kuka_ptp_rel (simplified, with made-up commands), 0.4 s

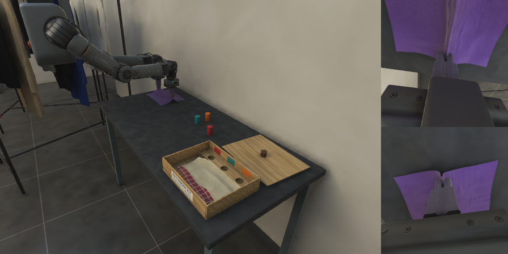R joints 43 -9 -9 46 -8 -90 -70, 643 -104 806, 0 0 -100, -100 -1 0, 2. L joints 44 -10 -10 46 9 -90 -85, 644 106 806, 0 0 -100, -100 0 0, 2. Torso joints 423. Base. Camera -83 -1454 1402, 48 73 -48, 84 -54 1

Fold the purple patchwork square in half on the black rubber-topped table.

R: PTP_REL {A1 0.22, A2 -0.07, A3 0.03, A4 -0.04, A5 0.27, A6 -0.18, A7 -0.24}
R: GRIP(3.8)
L: PTP_REL {A1 0.17, A2 0.03, A3 0.04, A4 0.09, A5 -0.37, A6 -0.23, A7 0.32}
L: GRIP(3.0)
SET_torso({t1 33.9})
